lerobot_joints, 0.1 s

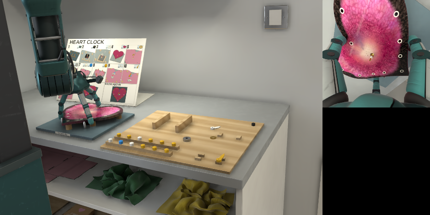R joints -53 14 85 -39 -69 -125, 412 305 906, 15 -1 -99, -99 -5 -15, 148, tips 0 -84 152, 74 43 152, -74 43 152. Torso joints 807. Base. Camera -411 -641 1314, 77 55 -32, 56 -82 -7
{"j1.pos": -53.2, "j2.pos": 13.8, "j3.pos": 84.7, "j4.pos": -39.3, "j5.pos": -68.6, "j6.pos": -125.2, "grip.pos": 100, "thumb_x.pos": 0.0, "thumb_y.pos": -84.3, "thumb_z.pos": 151.9, "index_x.pos": 74.2, "index_y.pos": 42.8, "index_z.pos": 152.1, "middle_x.pos": -74.4, "middle_y.pos": 43.0, "middle_z.pos": 152.0, "t1.pos": 807.2, "forward.pos": 0.0, "left.pos": 0.0, "turn_left.pos": 0.0}

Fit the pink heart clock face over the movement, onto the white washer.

{"j1.pos": -53.1, "j2.pos": 14.0, "j3.pos": 84.9, "j4.pos": -39.1, "j5.pos": -68.8, "j6.pos": -125.5, "grip.pos": 100, "thumb_x.pos": 0.0, "thumb_y.pos": -97.3, "thumb_z.pos": 144.9, "index_x.pos": 84.2, "index_y.pos": 48.8, "index_z.pos": 144.1, "middle_x.pos": -84.4, "middle_y.pos": 49.0, "middle_z.pos": 144.0, "t1.pos": 807.2, "forward.pos": 0.1, "left.pos": 0.0, "turn_left.pos": 0.0}
